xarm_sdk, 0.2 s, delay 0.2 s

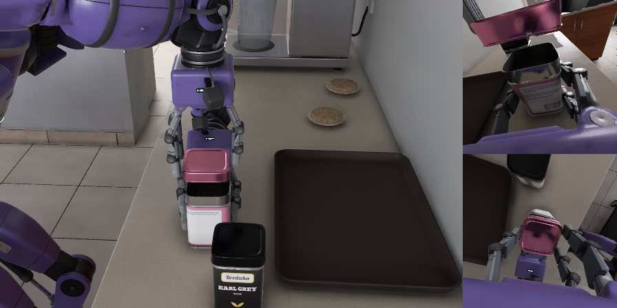R 525 -214 168, 0 0 -100, -100 -4 0, 81. L 526 -207 51, 4 -95 -31, -100 -4 0, 73. Camera 593 -901 594, -3 85 -52, 100 4 0
right.set_servo_cartesian([525.4, -214.4, 168.3, -180.0, -0.1, -87.8])
right.set_gripper_position(536)
left.set_servo_cartesian([526.2, -207.5, 50.9, -179.2, -72.0, -88.5])
left.set_gripper_position(486)

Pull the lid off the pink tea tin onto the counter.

right.set_servo_cartesian([479.3, -250.6, 166.5, -180.0, -0.1, -87.8])
right.set_gripper_position(471)
left.set_servo_cartesian([526.2, -207.5, 51.0, -179.5, -72.0, -88.3])
left.set_gripper_position(420)
